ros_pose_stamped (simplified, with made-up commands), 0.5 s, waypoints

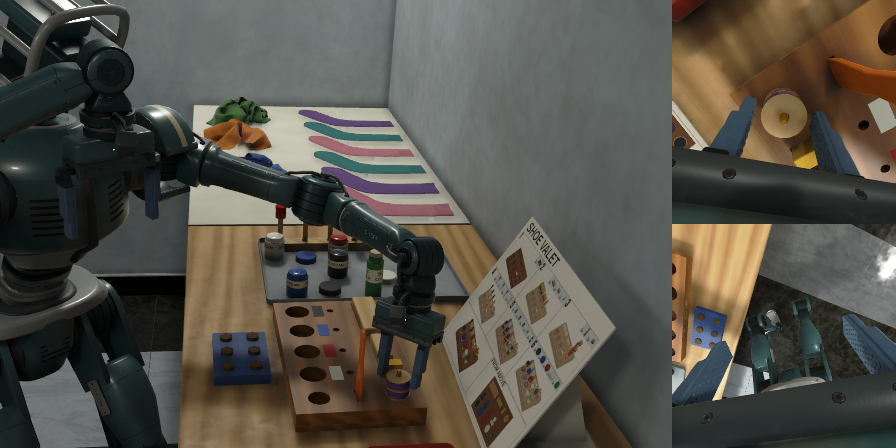R 397 -117 399, 0 0 -100, -10 -100 0, 110. L 609 286 75, 2 -16 -99, -99 -12 0, 54. Base. Camera 1328 -725 859, -61 70 -39, 74 67 5
right_pose: {position: {x: 0.3968, y: -0.1167, z: 0.3987}, orientation: {x: 0.999, y: -0.049, z: 0.000, w: 0.000}}
right_gripper: {position: 0.1100}
left_pose: {position: {x: 0.6086, y: 0.2858, z: 0.0745}, orientation: {x: 0.745, y: -0.662, z: 0.064, w: 0.054}}
left_gripper: {position: 0.0540}
base: {forward: 0.0000, left: 0.0000, turn_left: 0.000}

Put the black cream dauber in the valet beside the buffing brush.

right_pose: {position: {x: 0.3966, y: -0.1168, z: 0.3988}, orientation: {x: 0.999, y: -0.049, z: 0.000, w: 0.000}}
left_pose: {position: {x: 0.6086, y: 0.2860, z: 0.1175}, orientation: {x: 0.745, y: -0.662, z: 0.064, w: 0.054}}
